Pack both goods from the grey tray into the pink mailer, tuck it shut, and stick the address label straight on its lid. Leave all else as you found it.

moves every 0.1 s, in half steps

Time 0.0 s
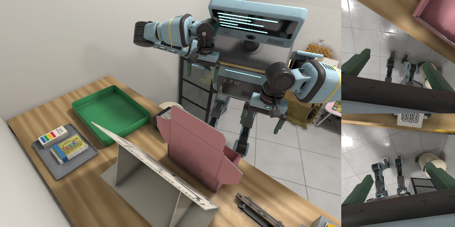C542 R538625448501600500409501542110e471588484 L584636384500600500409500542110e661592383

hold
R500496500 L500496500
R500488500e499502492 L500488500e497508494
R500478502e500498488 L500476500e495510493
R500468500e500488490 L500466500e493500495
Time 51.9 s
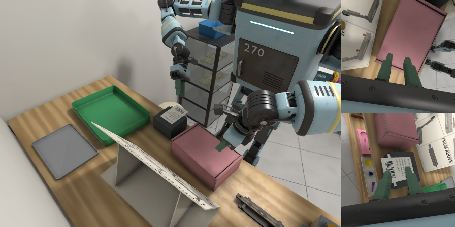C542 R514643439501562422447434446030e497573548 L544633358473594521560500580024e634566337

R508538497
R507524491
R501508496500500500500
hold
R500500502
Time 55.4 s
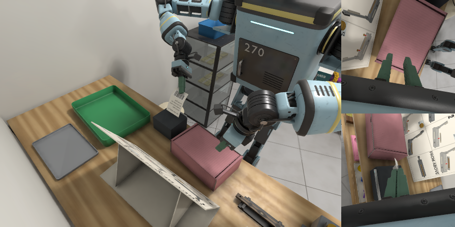C542 R516630426501560420450431448000e493568539 L544633358473594521560500580024e634566337

R537492421490504512500
R556494399484504515500
R567498391482504515500
R569498391483506517500
R569498391483506517500e516558355
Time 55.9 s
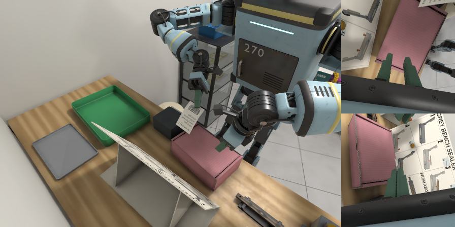C542 R532629398490549413459418459000e489582508 L544633358473594521560500580024e634566337

R567502393483506517500e529552361
R558512401482504515500e540552378
R546526413486504513500
R523534443
R504534475497502505500
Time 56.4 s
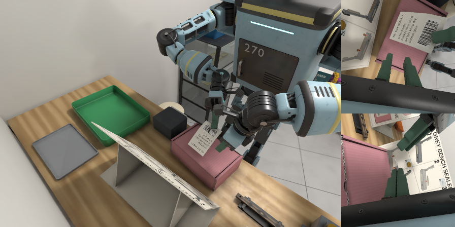C542 R543635377482537409467411470000e498595480 L544633358473594521560500580024e634566337

R495524495
R498510498
hold
hold
R506510501
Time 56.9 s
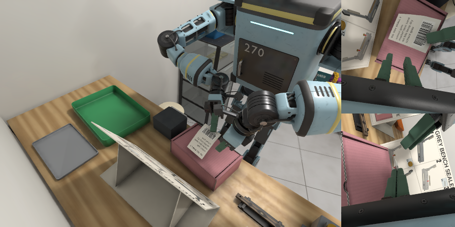C542 R543637376482537409468410470000e499597479 L544633358473594521560500580024e634566337

R510522500
R510530500
R507532503500502500500
R509536507e510520500
R512538512
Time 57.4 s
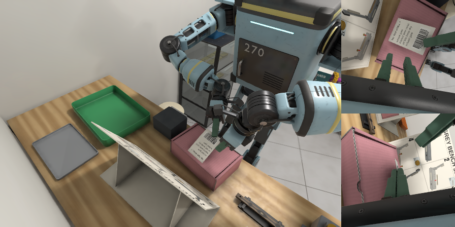C542 R546646378481537409467410471000e502603479 L544633358473594521560500580024e634566337

R514538512
R512540510
R507532507
R505526505500500500514
R500512502
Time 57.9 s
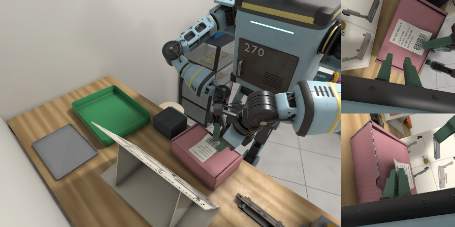C542 R548654380481537409467410471011e505609480 L544633358473594521560500580024e634566337

R498498500
R498496498
hold
R500498500
hold
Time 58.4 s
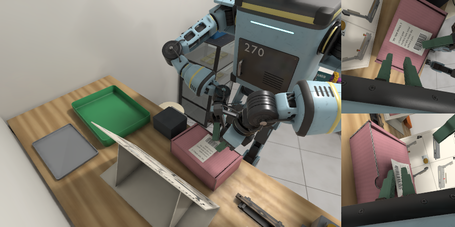C542 R548653379481537409467410471014e505609480 L544633358473594521560500580024e634566337

hold
hold
R502498512 L491510506
R506494525e492496512 L478524514500500500496
R513496538e491498518 L460544525
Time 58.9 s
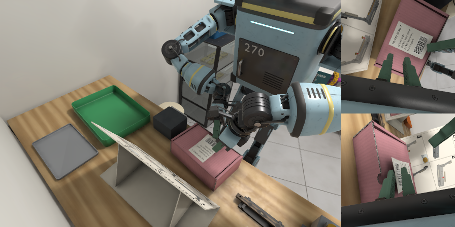C542 R549652383481537409467410471014e504609482 L541636360473594521560500580020e631567338

R520498547e495508521 L445558534500500500495
R537514549e507524517 L439566537
R547532541e520538509 L443564534
R535548516e525538502 L461552523
R511558496e522530498 L482542513
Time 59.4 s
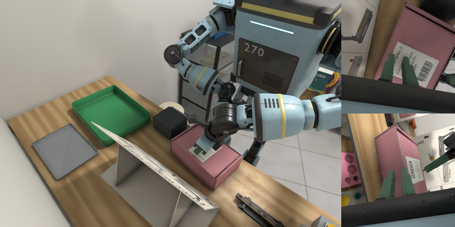C542 R557660392481537409467410471014e507615485 L527652368473594521560499580017e615577345

R496544487 L492534503
R489522486 L501528504
R490508491 L512516510
L526514524500502500500
L543516537e520490486
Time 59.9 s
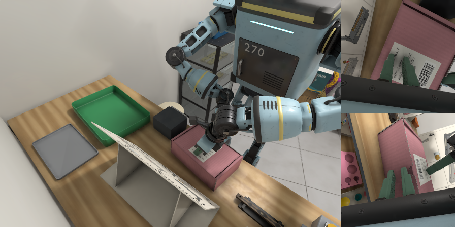C542 R556665390481537409467410471014e509618485 L529655371471594520561502579018e616579345

L555514547
L562516552
L559514551
L550514544
L541514536
